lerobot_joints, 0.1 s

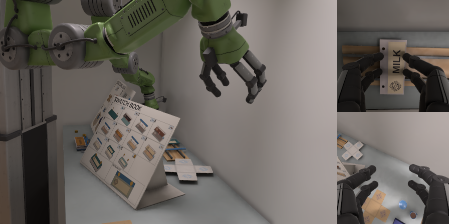R joints 19 -13 96 39 90 -136 82, 553 -199 400, 33 52 -79, 84 -54 0, 63, tips 18 -40 147, 18 40 147, -18 40 147, -18 -40 147. L joints 86 30 19 28 37 -82 51, 173 747 38, 22 11 -97, 46 -89 0, 35, tips 18 26 147, 18 -26 146, -18 -30 147, -18 29 147. Torso joints 833. Base. Camera 528 -899 496, -17 96 -22, 98 18 6
{"right_j1.pos": 18.7, "right_j2.pos": -13.3, "right_j3.pos": 96.0, "right_j4.pos": 38.9, "right_j5.pos": 89.7, "right_j6.pos": -136.4, "right_j7.pos": 81.7, "right_grip.pos": 50, "right_thumb_x.pos": 18.4, "right_thumb_y.pos": -39.7, "right_thumb_z.pos": 146.5, "right_index_x.pos": 18.4, "right_index_y.pos": 39.6, "right_index_z.pos": 146.8, "right_middle_x.pos": -18.4, "right_middle_y.pos": 39.7, "right_middle_z.pos": 146.6, "right_ring_x.pos": -18.4, "right_ring_y.pos": -39.9, "right_ring_z.pos": 146.7, "left_j1.pos": 85.9, "left_j2.pos": 29.5, "left_j3.pos": 19.1, "left_j4.pos": 27.7, "left_j5.pos": 36.6, "left_j6.pos": -81.9, "left_j7.pos": 51.2, "left_grip.pos": 28, "left_thumb_x.pos": 18.4, "left_thumb_y.pos": 25.9, "left_thumb_z.pos": 146.7, "left_index_x.pos": 18.4, "left_index_y.pos": -25.6, "left_index_z.pos": 146.5, "left_middle_x.pos": -18.4, "left_middle_y.pos": -29.6, "left_middle_z.pos": 147.1, "left_ring_x.pos": -18.4, "left_ring_y.pos": 29.3, "left_ring_z.pos": 147.1, "t1.pos": 833.2, "forward.pos": 0.0, "left.pos": 0.0, "turn_left.pos": 0.0}

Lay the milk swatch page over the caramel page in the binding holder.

{"right_j1.pos": 18.7, "right_j2.pos": -13.3, "right_j3.pos": 96.1, "right_j4.pos": 38.9, "right_j5.pos": 89.7, "right_j6.pos": -136.4, "right_j7.pos": 81.7, "right_grip.pos": 51, "right_thumb_x.pos": 18.4, "right_thumb_y.pos": -39.9, "right_thumb_z.pos": 146.5, "right_index_x.pos": 18.4, "right_index_y.pos": 40.4, "right_index_z.pos": 146.7, "right_middle_x.pos": -18.4, "right_middle_y.pos": 39.3, "right_middle_z.pos": 146.2, "right_ring_x.pos": -18.4, "right_ring_y.pos": -39.3, "right_ring_z.pos": 146.9, "left_j1.pos": 86.0, "left_j2.pos": 29.3, "left_j3.pos": 19.5, "left_j4.pos": 27.8, "left_j5.pos": 36.7, "left_j6.pos": -82.2, "left_j7.pos": 51.3, "left_grip.pos": 29, "left_thumb_x.pos": 18.4, "left_thumb_y.pos": 25.9, "left_thumb_z.pos": 146.5, "left_index_x.pos": 18.4, "left_index_y.pos": -26.0, "left_index_z.pos": 146.6, "left_middle_x.pos": -18.4, "left_middle_y.pos": -22.1, "left_middle_z.pos": 146.1, "left_ring_x.pos": -18.4, "left_ring_y.pos": 21.4, "left_ring_z.pos": 146.1, "t1.pos": 833.1, "forward.pos": 0.0, "left.pos": 0.1, "turn_left.pos": 0.0}
